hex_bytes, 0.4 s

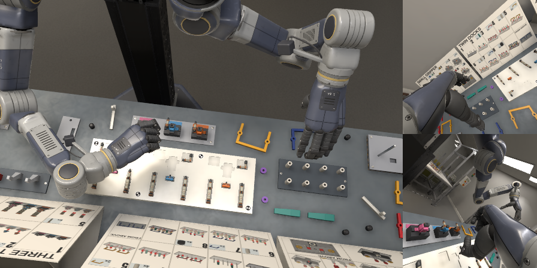R -105 882 319, 54 80 28, 57 -58 58, 19, tips 17 23 107, 17 70 108, 6 44 74, -10 41 66, -21 39 60. L 245 725 290, 0 100 0, 12 0 99, 96, tips 15 12 123, 21 -106 124, 4 -106 125, -13 -107 122, -28 -104 102. Base. Camera 1006, 2 93 36, 100 -2 0

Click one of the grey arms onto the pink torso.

83670577E98396BAC1CE9800800800800800800800800800800800800800800800800800800800800800000800800800800800800800800800800800800800800800800800800
